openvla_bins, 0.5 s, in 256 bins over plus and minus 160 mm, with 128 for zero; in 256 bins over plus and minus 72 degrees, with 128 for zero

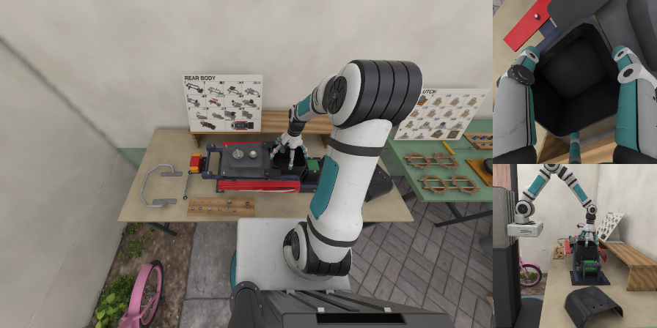R 218 -58 869, 2 57 82, 0 -82 57, 154, tips 0 -91 146, 88 -28 145, 48 66 148, -48 66 149, -91 -27 144. Base. Head 0 57. Camera 906, 0 -54 -84

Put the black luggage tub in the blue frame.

128 133 135 128 128 128 223 128 128 128 128 128 128 128 128 128 128 128 128 128 128 128 128 128 128 128 128
